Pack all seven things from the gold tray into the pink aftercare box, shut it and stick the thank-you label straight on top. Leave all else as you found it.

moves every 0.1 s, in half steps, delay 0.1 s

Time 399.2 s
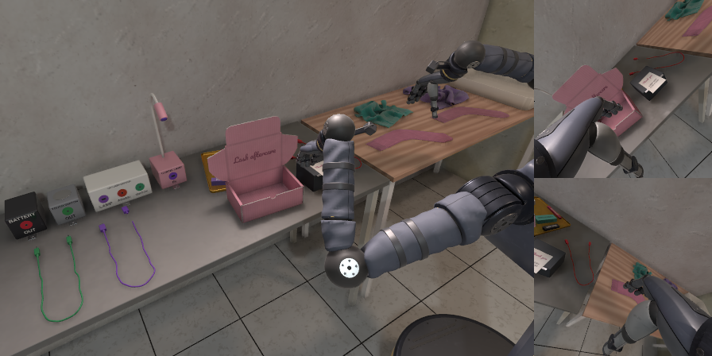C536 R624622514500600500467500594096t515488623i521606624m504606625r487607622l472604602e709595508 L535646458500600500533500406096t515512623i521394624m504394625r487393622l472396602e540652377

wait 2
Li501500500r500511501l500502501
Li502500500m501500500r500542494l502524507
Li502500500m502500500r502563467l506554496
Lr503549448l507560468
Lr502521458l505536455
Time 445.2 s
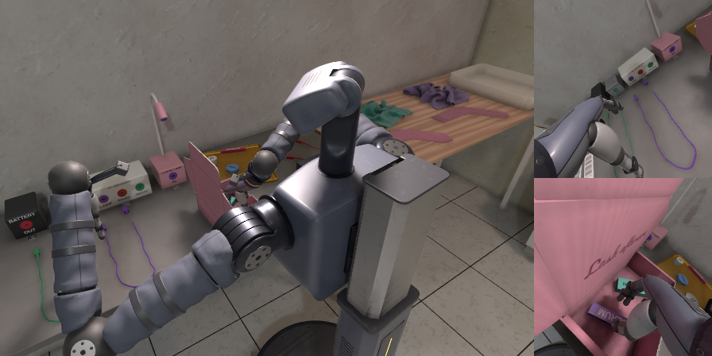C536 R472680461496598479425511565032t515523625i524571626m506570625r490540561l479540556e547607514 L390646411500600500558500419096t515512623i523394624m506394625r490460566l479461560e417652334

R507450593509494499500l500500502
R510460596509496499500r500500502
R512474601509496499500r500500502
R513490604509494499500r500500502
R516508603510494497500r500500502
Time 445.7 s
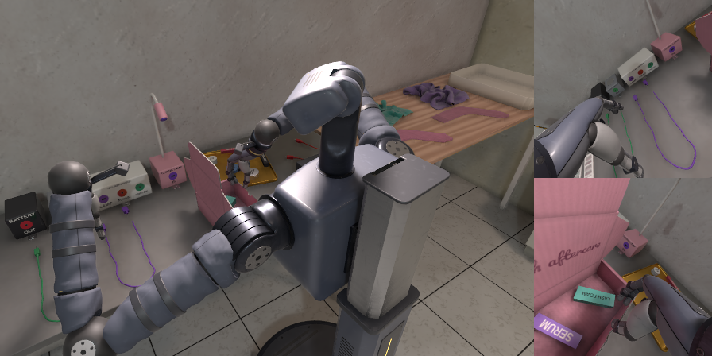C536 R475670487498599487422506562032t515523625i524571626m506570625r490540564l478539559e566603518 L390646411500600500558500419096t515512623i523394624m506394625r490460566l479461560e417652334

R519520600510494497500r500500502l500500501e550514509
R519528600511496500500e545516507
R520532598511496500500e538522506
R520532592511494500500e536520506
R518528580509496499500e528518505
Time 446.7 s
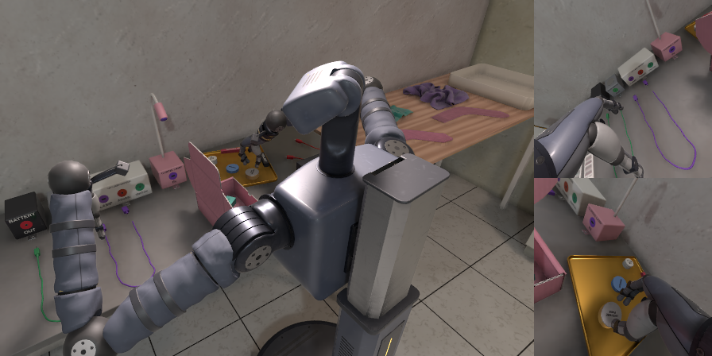C536 R482680526500600500417500556032t515523625i524571626m506570625r490540566l478539560e580610520 L390646411500600500558500419096t515512623i523394624m506394625r490460566l479461560e417652334

hold
R500504500t500497500i500503500m500504500
R498510499t500489500i500511500m500512500
R498516499t500483500i500517500m500517500
R500520500
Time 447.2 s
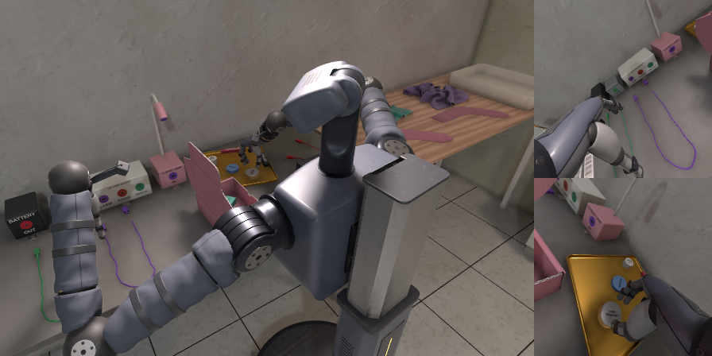C536 R482681526500600500417500556047t515516625i524578626m507578625r490540566l478539560e580611521 L390646411500600500558500419096t515512623i523394624m506394625r490460566l479461560e417652334

R500530500m500507500
R500538500
R500536500
R500528500
R501516498
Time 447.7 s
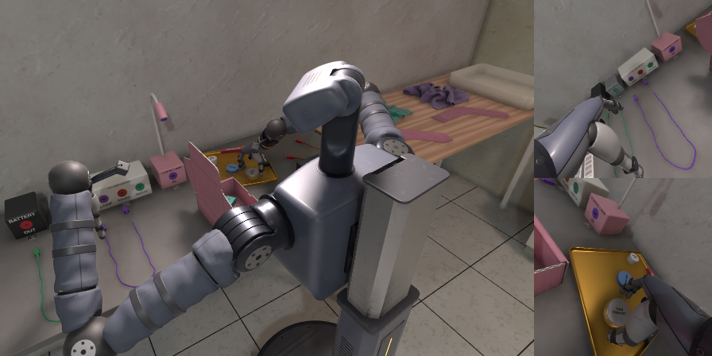C536 R482690526500600500417500556068t515505625i524588626m507588625r490540566l478539560e579616521 L390646411500600500558500419096t515512623i523394624m506394625r490460566l479461560e417652334

hold
hold
hold
R499500502t500504500i500498500m500495500
hold
R500502500t500504500m500495500
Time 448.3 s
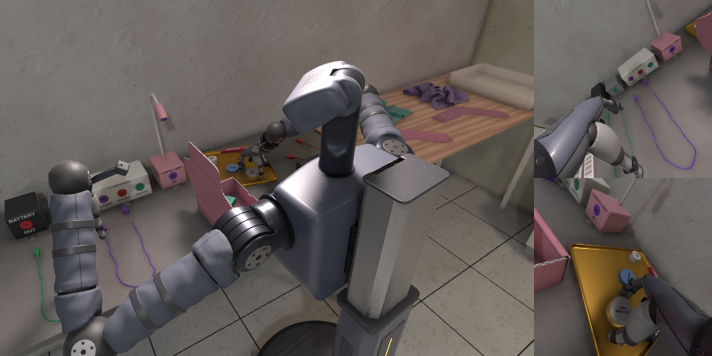C536 R482691526500600500417500556062t515508625i524587626m507585625r490540566l478539560e578617521 L390646411500600500558500419096t515512623i523394624m506394625r490460566l479461560e417652334

Rt500504500i500498500m500495500
Rt500504500m500495500
Ri500498500m500495500
Rt500504500i500497500m500495500
Rm500495500
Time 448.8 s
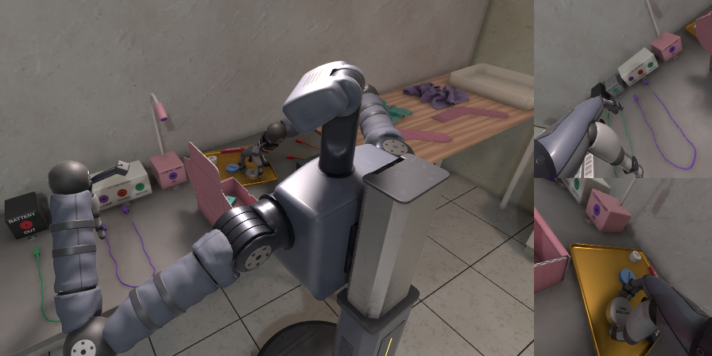C536 R482691526500600500417500556053t515513625i524584626m506578626r490540566l478539560e578617521 L390646411500600500558500419096t515512623i523394624m506394625r490460566l479461560e417652334

R500496500t500499500i500497500m500499500
R500486500i500496500e501486498
R499474497500496500500i500496499e503478497
R498460489500484500500i500495500
R497450480500474500500i500495500
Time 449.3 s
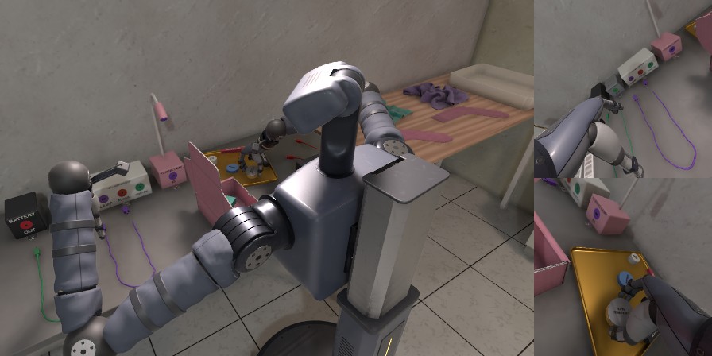C536 R481686525500600500415500552051t515511625i524578625m506577626r490540566l478539560e579613521 L390646411500600500558500419096t515512623i523394624m506394625r490460566l479461560e417652334

R497456475500468500500i500495500
R497466475500464500500i500494500
R497472475500462500500i500494500
R497474475500462500500i500494500
R497476473500464500500i500494500e499490497
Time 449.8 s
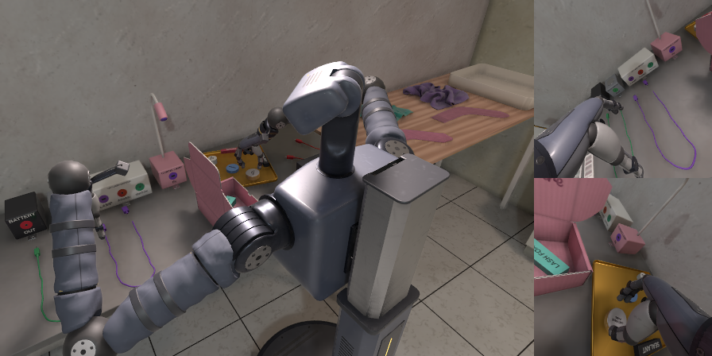C536 R481677518500600500402500522046t515512625i524569626m506577626r490540566l478539560e582609520 L390646411500600500558500419096t515512623i523394624m506394625r490460566l479461560e417652334

R496476473500464500500i500494500
R494478470500464500500i500494500
R495480468500462500500i500494500
R494482466500462500500i500494500
R493484463500464500500i500493500
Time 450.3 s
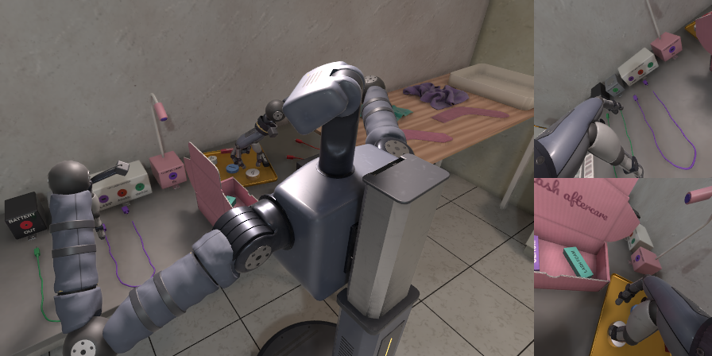C536 R479671510500600500401500488041t515512625i524559626m506577626r490540566l478539560e581610520 L390646411500600500558500419096t515512623i523394624m506394625r490460566l479461560e417652334

R491486456500464500500i500493500
R490488449500464500500i499493500e476504501
R488496442498464499500t500507499i499497498m500497499r500500499l501500499e470504501
R485500434498462499500t500506500i500497499m500496500r499500500l501500500
R485504428500462500500t500508500m500495500r499500500
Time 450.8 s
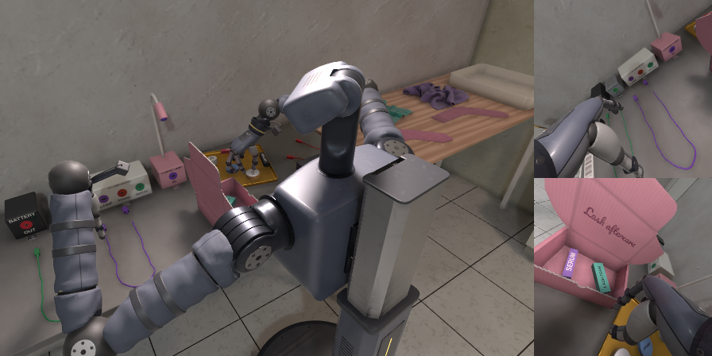C536 R476669495500600500411500455031t515516624i523551625m506574625r490540566l479539559e575612521 L390646411500600500558500419096t515512623i523394624m506394625r490460566l479461560e417652334

R484506425500464500500t500506500m500495500r500500501
R482506424500464500500t500507500m500495500
R482504424500464500500t500506500m500495500e446506494
R484506425500464500500t500506500m500495500e445504492
R484504430500466500500t500506500m500495500
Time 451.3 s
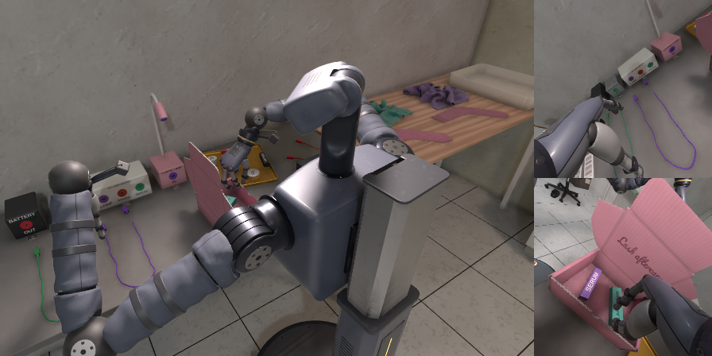C536 R472670475500600501431500428017t515526624i524550625m506566625r490540567l479539560e561614520 L390646411500600500558500419096t515512623i523394624m506394625r490460566l479461560e417652334

R489504446498474499500t500506500m500495500
R492502465498484499500t500506500m500495500
R496502483500492500500t500506500m500495500
R500500496t500506500m500495500
Rt500505500m500495500
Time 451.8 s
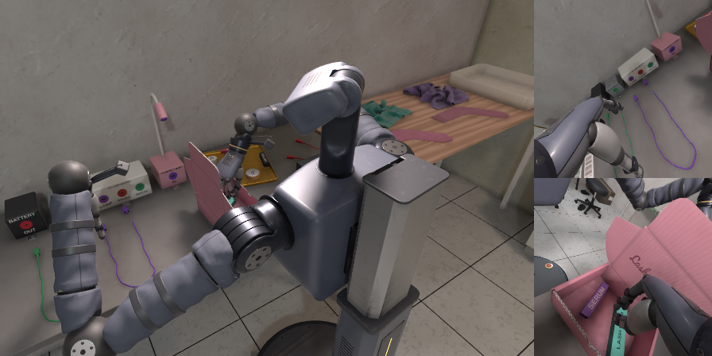C536 R470671466500600500442500419004t515535625i524550625m506558626r490540567l479539560e554616518 L390646411500600500558500419096t515512623i523394624m506394625r490460566l479461560e417652334

Rt500505500m500495500
R500498500500502500500t500497500i500508500m500503500
R500494500500506500500t499487500i500518501m500513500
R503488503500512500500t499479500i500523501m500520500
R508484514500520500500t500475500i500522500m500522500
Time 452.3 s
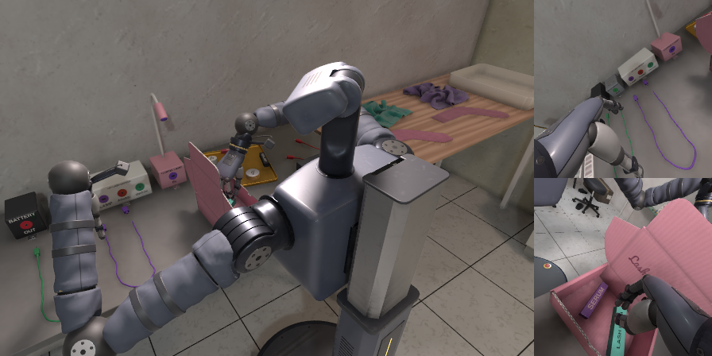C536 R470670467500600500438500421026t515526625i524567626m506568626r490540567l479539560e555615518 L390646411500600500558500419096t515512623i523394624m506394625r490460566l479461560e417652334

R514484525500530500500t500479499i499522499m500521499
R522488538500534500500e549474506
R526494549500536500500t500494500m500507500e560474506
R528498554500536500500i500502500e561478504
R528500554500536500500
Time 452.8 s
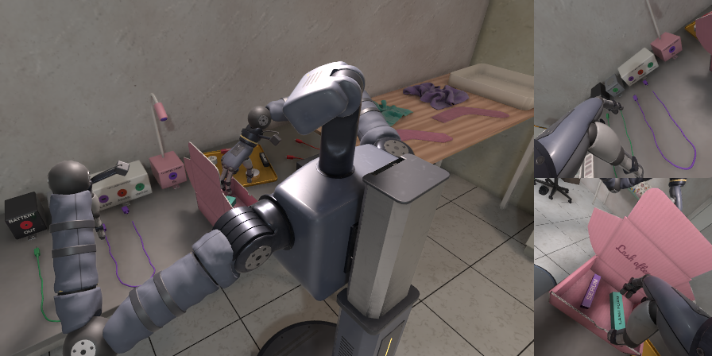C536 R475667477500600500417500444068t515505624i523588625m507589625r490540567l479539560e568608520 L390646411500600500558500419096t515512623i523394624m506394625r490460566l479461560e417652334

R527498553500534500500
R527498553500534500500
R527500553500536500500
R527500553500536500500
R523502552500536500500e539484494
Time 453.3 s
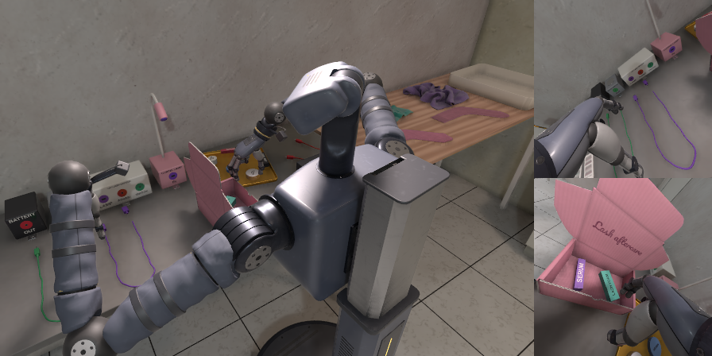C536 R483667492500600500403500474068t515505625i523588625m507589625r490540567l479539560e582606519 L390646411500600500558500419096t515512623i523394624m506394625r490460566l479461560e417652334

R519504550500534500500
R515508549500534500500
R513510550501536498500
R508512550501536498500
R505516549502536501500
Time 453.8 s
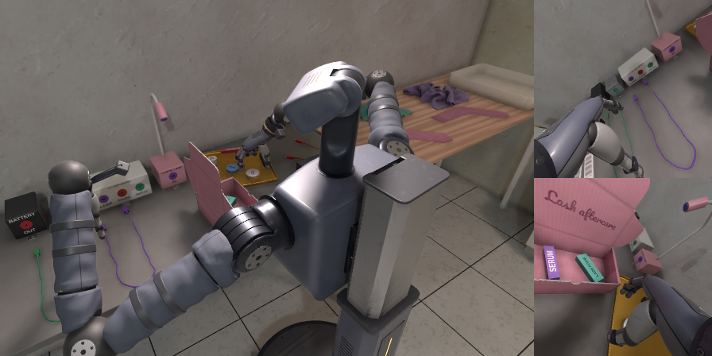C536 R486669505500600499400500507068t515505625i523588625m507589625r490540567l479539560e588604518 L390646411500600500558500419096t515512623i523394624m506394625r490460566l479461560e417652334

R501518548502534501500
R497520546500534500500e491498501
R493524547500536500500
R489526545500536500500
R488528542500534500500
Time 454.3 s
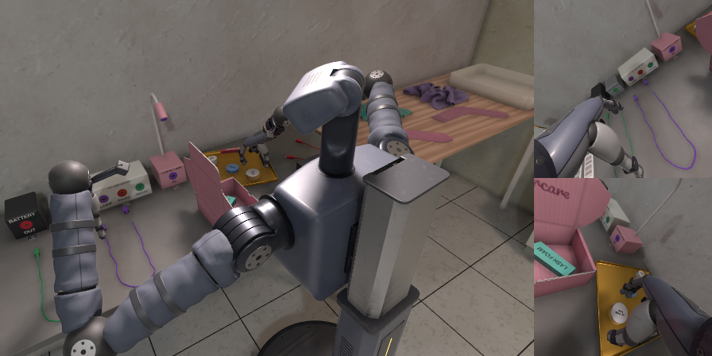C536 R485675518500600499408500539068t515505625i523588625m507589625r490540567l479539560e585605519 L390646411500600500558500419096t515512623i523394624m506394625r490460566l479461560e417652334

R487528540502532501500
R488522530503526499500
R491514518501516498500
R495506509500508500500
hold
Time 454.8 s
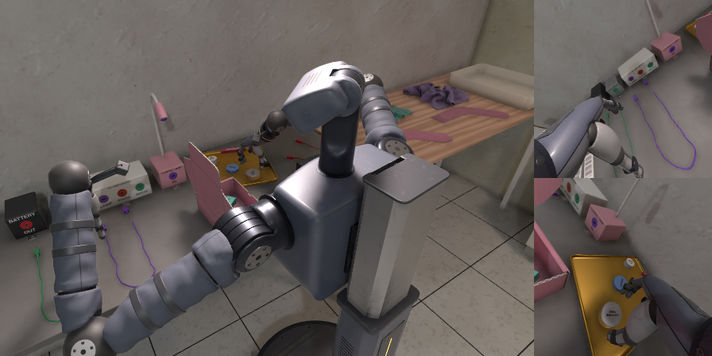C536 R482680525500600500417500556068t515505625i523588625m507589625r490540567l479539560e580608520 L390646411500600500558500419096t515512623i523394624m506394625r490460566l479461560e417652334

hold
hold
R500510500
R500522500e493508502
R500538500e490512503
R500546500
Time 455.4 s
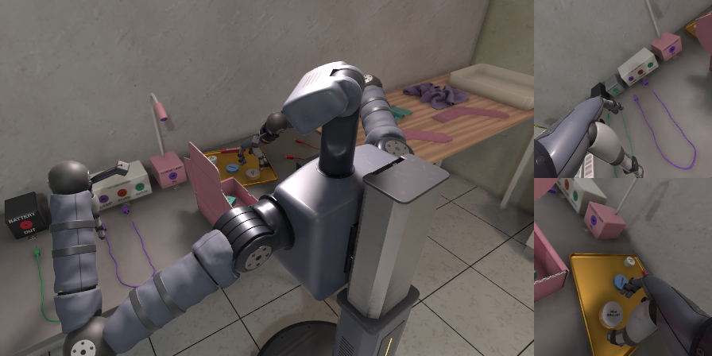C536 R482683525500600500418500557068t515505625i523588625m507589625r490540567l479539560e579609520 L390646411500600500558500419096t515512623i523394624m506394625r490460566l479461560e417652334

R500542500
R500530500
R500516500
hold
hold
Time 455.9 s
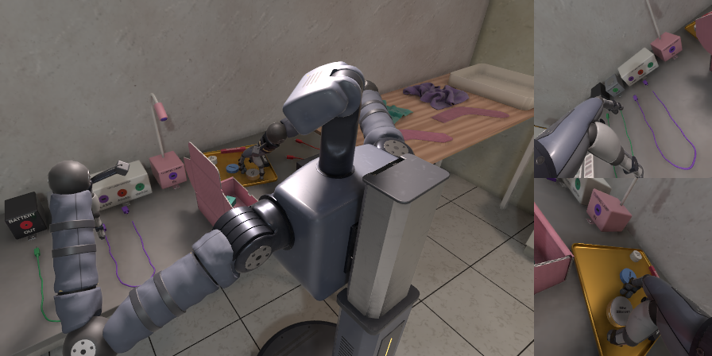C536 R482692525500600500417500557068t515505625i523588625m507589625r490540567l479539560e577613521 L390646411500600500558500419096t515512623i523394624m506394625r490460566l479461560e417652334

hold
Rt500504500i500495500m500495500
R500502500
Ri500495500m500495500
Rt500503500i500495500m500495500
Rt500503500i500495500m500495500
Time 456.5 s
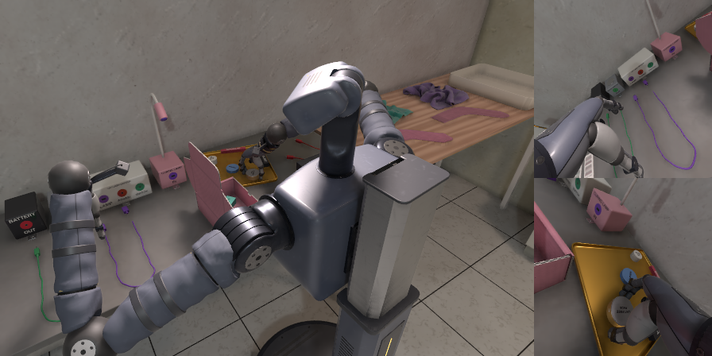C536 R482692525500600500417500557058t515509625i523582625m507583625r490540567l479539560e577614521 L390646411500600500558500419096t515512623i523394624m506394625r490460566l479461560e417652334

Rt500504500i500495500m500495500
Rt500504500i500495500m500495500
Rt500504500i500495500m500495500
Rt500499500i500495500m500495500
R500498500t500503500i500499500m500499500r500500499
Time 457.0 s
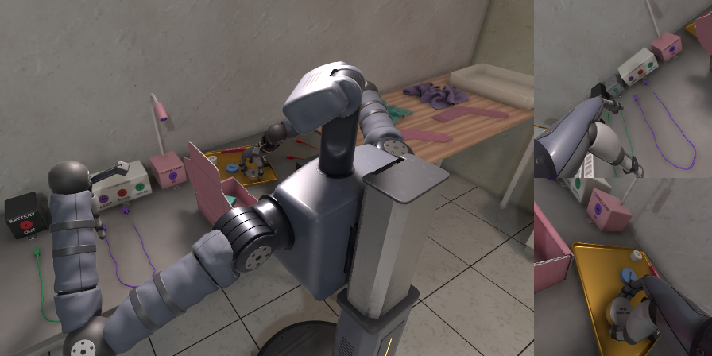C536 R482692525500600500417500556049t515512625i524575626m506576626r490540567l479539560e577614521 L390646411500600500558500419096t515512623i523394624m506394625r490460566l479461560e417652334

R501494498t501511499i500498500m500497499r500500498l500500498
R501486498500498500500t501518498i500495499m500495498r500500497l500500497
R501476498500496500500t501518497i499492498m500492497r500500497
R498460493500486500500t501519497i499489498m499489497r500500497l501500497
R497452486500476500500r500500497e511468494
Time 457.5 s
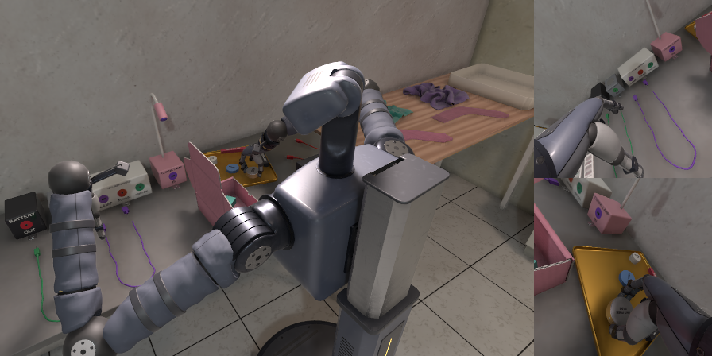C536 R482687524500600500415500552046t515514624i524575625m506576625r490540563l479539557e579611521 L390646411500600500558500419096t515512623i523394624m506394625r490460566l479461560e417652334

R496466488500482500500r500500497l501501498
R500486496500492500500m500490498r500500497l500500498
R500500500
Rr500501497l500500498
hold
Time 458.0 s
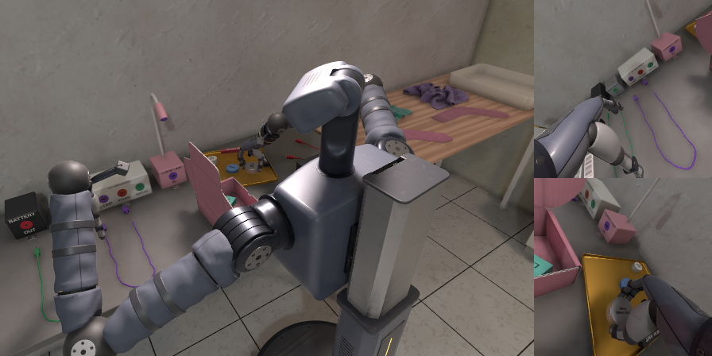C536 R482682523500600500411500545046t515514625i524575625m506576625r490540558l479540553e580608520 L390646411500600500558500419096t515512623i523394624m506394625r490460566l479461560e417652334

hold
R500494496500486500500r500501499l500501499
R497486490500470500500
R495472481500464500500
R494464472500464500500r499501499l500501499
R492464471499462502500
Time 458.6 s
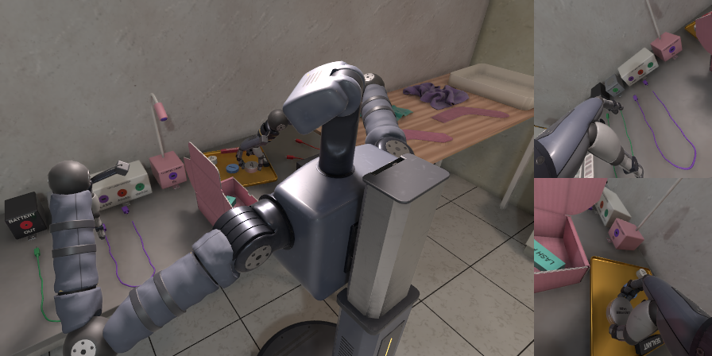C536 R481679520500600500403500526046t515514625i524575625m506576625r490542557l478541552e581606519 L390646411500600500558500419096t515512623i523394624m506394625r490460566l479461560e417652334

R493470474499462502500e503496499
R495476474500464500500
R494478470500464500500
R492482465500462500500
R492484460500462500500
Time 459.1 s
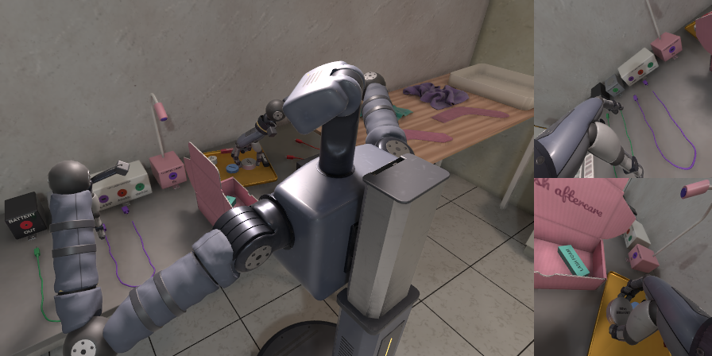C536 R479671512500600500400500492046t515514625i524575625m506576625r490542556l478542551e581607520 L390646411500600500558500419096t515512623i523394624m506394625r490460566l479461560e417652334

R490488453500464500500
R489492446500464500500
R487498435500464500500e470504501
R487502428500464500500
R486504426500462500500
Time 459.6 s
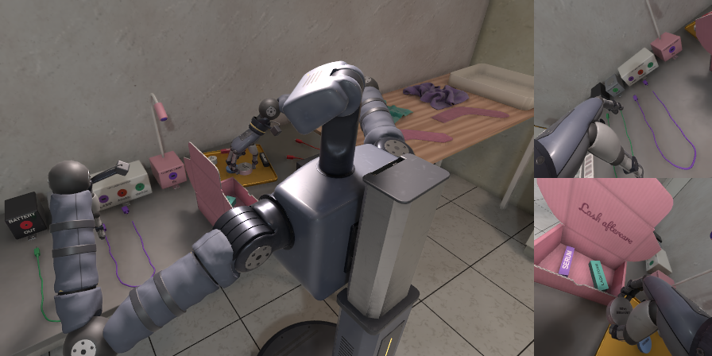C536 R476669497500600500409500458046t515514625i524575625m506576625r490542556l478542551e574610520 L390646411500600500558500419096t515512623i523394624m506394625r490460566l479461560e417652334

R486504426500462500500
R484504425500464500500
R485504423500464500500e446508494
R487504424498464499500e447506492
R486504430498466499500
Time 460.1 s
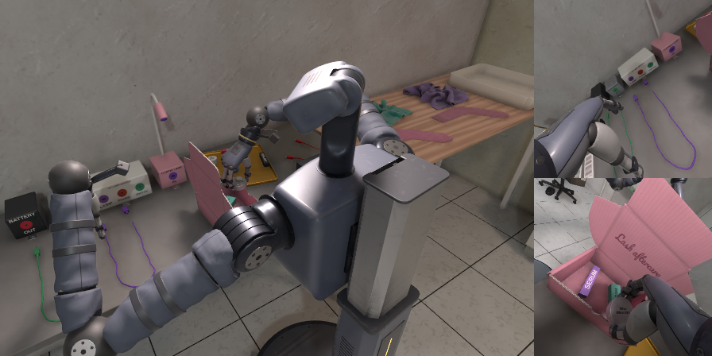C536 R472670477500600500429500430046t515514625i524575625m506576625r490542556l478542551e561612519 L390646411500600500558500419096t515512623i523394624m506394625r490460566l479461560e417652334

R491502447500476500500
R494502466500484500500
R498500484
R500500496
hold
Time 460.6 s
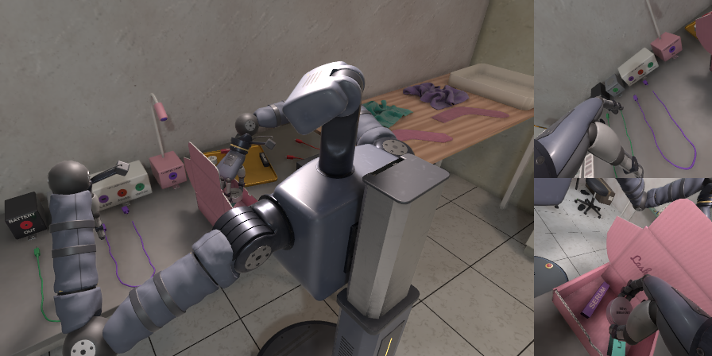C536 R470671466500600500441500419046t515514625i524575625m506576625r490542556l478542551e554614518 L390646411500600500558500419096t515512623i523394624m506394625r490460566l479461560e417652334

hold
R500512500t500519497r500501500
R498526499
R500548500500498500500
R499566502e493532502
R500572500e493534502
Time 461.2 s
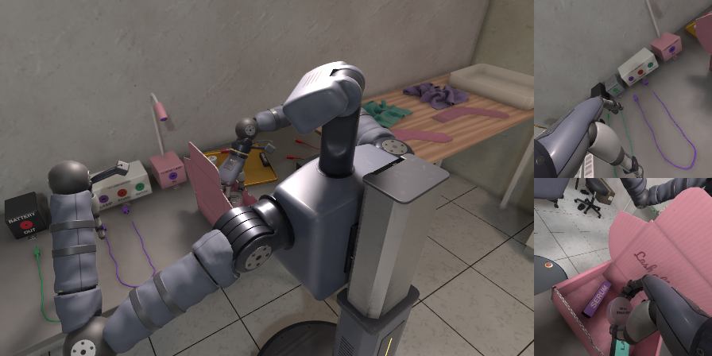C536 R470678466500600500442500419046t515514624i524575625m506576626r490543556l478542551e553619518 L390646411500600500558500419096t515512623i523394624m506394625r490460566l479461560e417652334

R500566500e494528500
R502550501
R500532500
R500512500
hold
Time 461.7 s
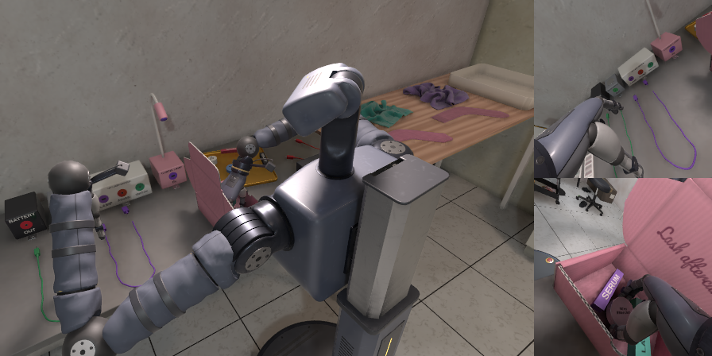C536 R470692466500600500442500419046t515514624i524575625m506576626r490543556l478542551e552625518 L390646411500600500558500419096t515512623i523394624m506394625r490460566l479461560e417652334

hold
R500498500t500510499i499495499m500495499
R500496500t500501500i500499500m500499500
R500496500t500499500i500502500m500501500
R500494500t500498500i500503500m500503500
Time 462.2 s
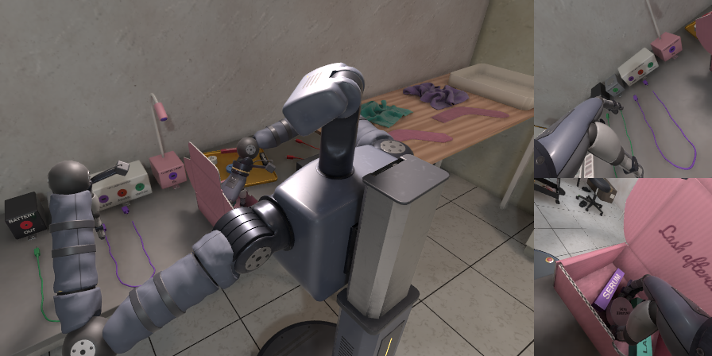C536 R470692466500600500442500419049t514512625i524576625m506577626r490543556l478542551e552625518 L390646411500600500558500419096t515512623i523394624m506394625r490460566l479461560e417652334

R500484500t500497500i500504500m500504500
R500470500t500493500i500509500m500509500r500499502l500499501
R500450500t500496500m500507500r500500504l501497503
R502434505500502500500t500499500r500499503l501498505
R506428517500504500500r500497504e521458502
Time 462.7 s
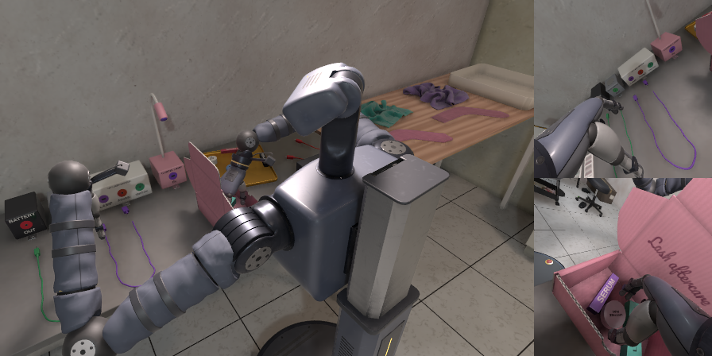C536 R470681467500600500442500419063t514507625i524585625m506586626r490542559l479539554e554620518 L390646411500600500558500419096t515512623i523394624m506394625r490460566l479461560e417652334

R510432536500508500500r500498504l500500502
R514450563500514500500r500498504l500500502
R520470587500520500500t501500500r500500502
R525488602500522500500r500500502l501500502
R525496606500524500500e555504508
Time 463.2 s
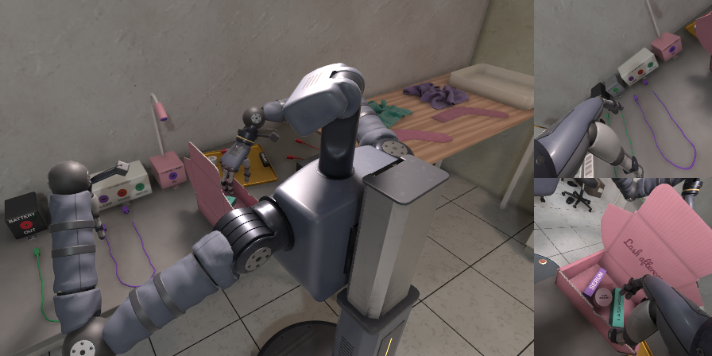C536 R474670485499600500431500428063t515508625i524586625m506586626r490540564l478539558e566616521 L390646411500600500558500419096t515512623i523394624m506394625r490460566l479461560e417652334

R525502606498524499500r500500502l500500502e554504506
R526504604500524500500e546502503
R526508604501524498500l500500501
R525510606501526498500
R526516604500526500500
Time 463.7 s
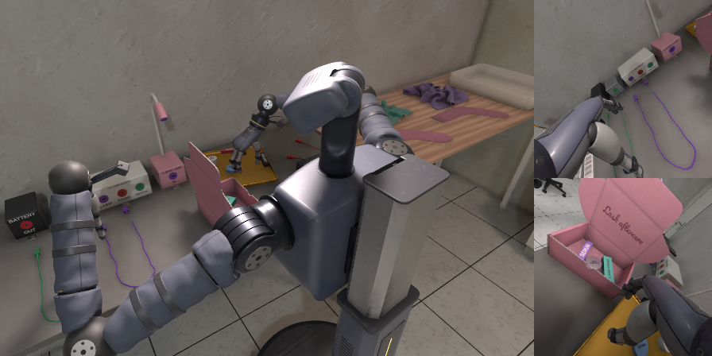C536 R481671514500600499416500446063t515508625i524586625m506586626r490540566l478539559e578618522 L390646411500600500558500419096t515512623i523394624m506394625r490460566l479461560e417652334

R526518604502526501500
R526522604502526501500e517510500
R525524602500526500500e513508499
R525526596500524500500
R523526584501522498500
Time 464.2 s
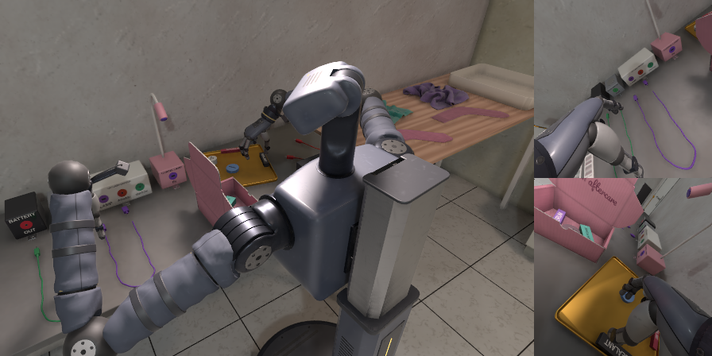C536 R488677541500600499406499467063t515508625i524586625m506586626r490540566l478539560e582622522 L390646411500600500558500419096t515512623i523394624m506394625r490460566l479461560e417652334

R515518562503516499500
R509510538502510501500
R504504517
hold
hold
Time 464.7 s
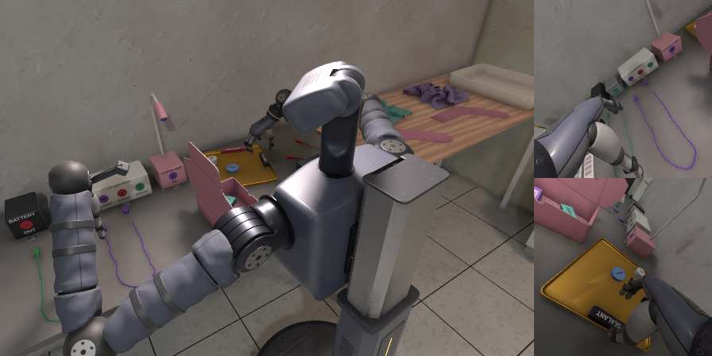C536 R490680551500600500403500475063t515508625i524586625m506586626r490540566l478539560e582624522 L390646411500600500558500419096t515512623i523394624m506394625r490460566l479461560e417652334

R499504497502502494500t500503500i500496500m500496500
R498510499504502491500t500504500i500495500m500495500
R496518499504500484500t500504500i500495500m500495500
R496524499505500481500t500504500
R496534499505500482500t500504500i500498500m500497499r500501499
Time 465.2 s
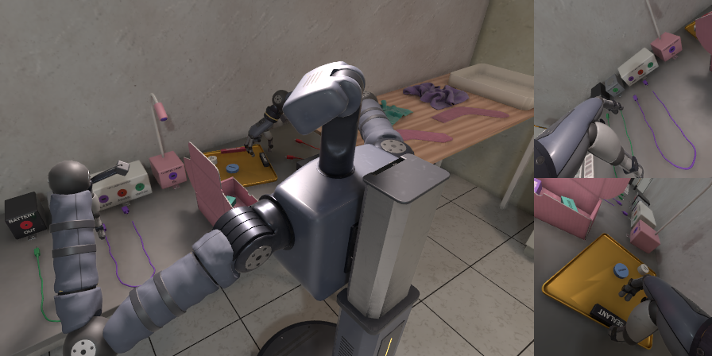C536 R490684551510599503403511476053t515512625i524580625m506580626r490540566l478539560e577623522 L390646411500600500558500419096t515512623i523394624m506394625r490460566l479461560e417652334

R498540499502500488500t500502500i500499500m500499500r500501500e477504499
R501536498e487502499
R500526500501500498500m500501500e494506500
hold
R502508501i500501500
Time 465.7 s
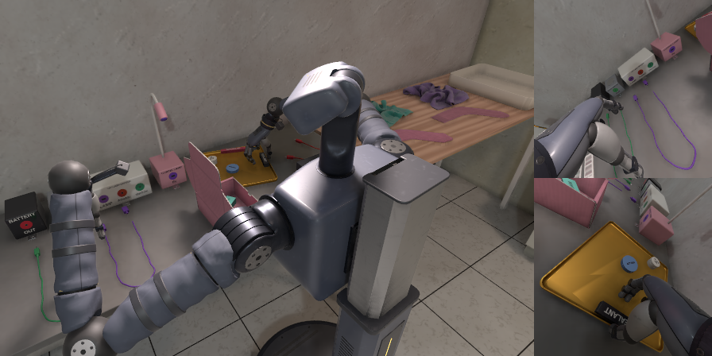C536 R490691550516599504404516476050t515514625i524578625m506579625r490541566l478539560e573624522 L390645411500600500558500419096t515512623i523394624m506394625r490460566l479461560e417652334

hold
Ri500502500
Rt500504500i500496500m500496500
R500506500t500511500i500490500m500489500
R496508499t500505499i500498500m500498500r500500499
R492506499t500512498i499495500m500496499r500500497l501500498
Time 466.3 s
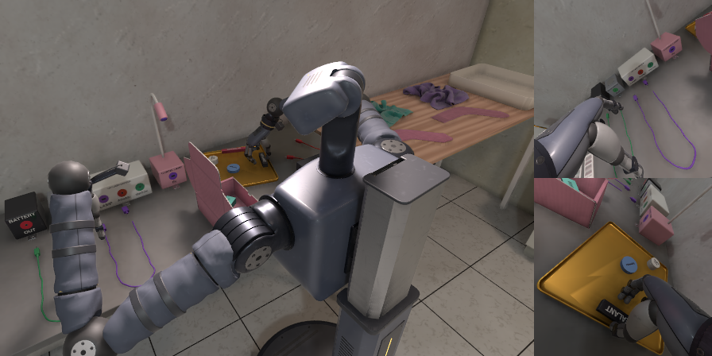C536 R489691550516599504404516477038t515518625i524572625m506572625r490541566l478539560e573624522 L390646411500600500558500419096t515512623i523394624m506394625r490460566l479461560e417652334

R490508498t501519496i499493499m500494498l501500497
R492508499t501518496i499492499m500492498r500500497
R493508497t501514497i500493499m500494499r500500497l501500497
R498506499t501508498i500494499m500495499r500500497
R504502501499500502500t501508499r500500497l500500498
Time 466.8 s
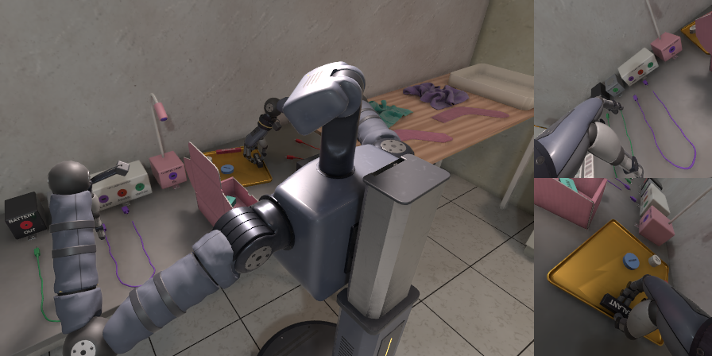C536 R487691550516599504404517476018t516533622i523565625m506566623r490540561l479539555e571624522 L390646411500600500558500419096t515512623i523394624m506394625r490460566l479461560e417652335

R507502503498500510500i499494499r500500497l500500498
R507502503495500518500t500505499i499495499l500501498
R508504501494500521500t499502500i500496499m500497500r500501498l500501498
R506506502494500521500t499499501i500497500m500498501r500501498
R504508501497500514500t500498501i500498500m500499500r500501499l500501499
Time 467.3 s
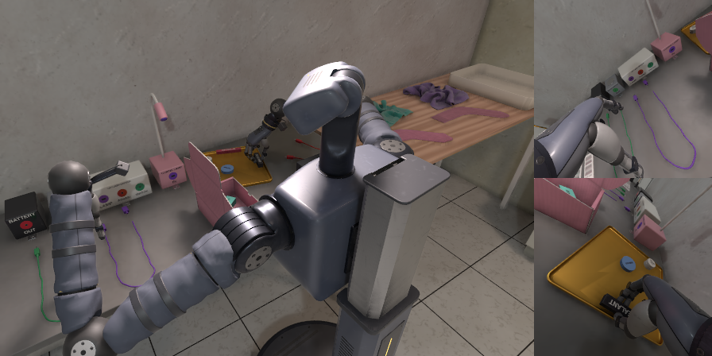C536 R488690550502600501403502476018t516533622i524566625m506566625r490541558l479540552e578628522 L390645411500600500558500419096t515512623i523394624m506394625r490460566l479461560e417652334

Rt500497501i500499500r499501500l500501500
Rt500497501m500501500r499501502l500500502
Rt500496501i500500499r500500503l501499503
Rt500498501i500499499m500499500r500499504l501499503
R502510501t500502500i499497499m500497499r500500502
